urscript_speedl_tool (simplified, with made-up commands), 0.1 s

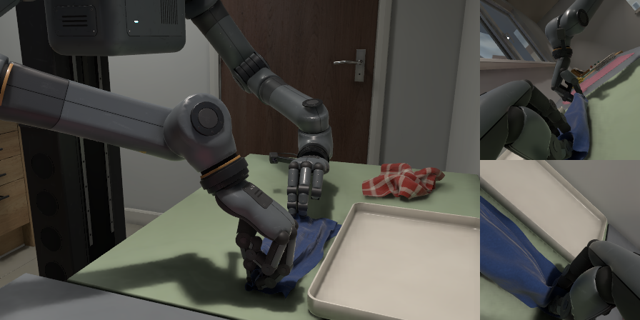R 30 312 560, -10 99 3, 93 10 -34, 0, tips 15 36 124, 24 50 125, 6 50 125, -14 43 56. L 103 305 770, -14 76 -63, 16 64 75, 9, tips 17 -32 124, 24 -57 125, 6 -60 125, -13 -40 67. Base. Camera 333, 0 26 97, 100 0 0

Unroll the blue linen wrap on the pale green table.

right: speedl(in_tool([0.000, 0.000, 0.000, 0.00, 0.00, 0.00]), a=5)
right: rq_move(255)
right: set_thumb([0.000, 0.000, 0.000])
right: set_index([0.000, 0.000, 0.000])
right: set_middle([0.000, 0.000, 0.000])
right: set_ring([0.000, 0.000, 0.000])
left: speedl(in_tool([0.001, 0.013, 0.002, 0.00, 0.00, 0.00]), a=5)
left: rq_move(255)
left: set_thumb([0.000, -0.014, 0.000])
left: set_index([-0.002, 0.018, -0.009])
left: set_middle([0.000, 0.014, 0.000])
left: set_ring([0.000, 0.000, 0.000])
set_base([0.000, 0.000, 0.00])
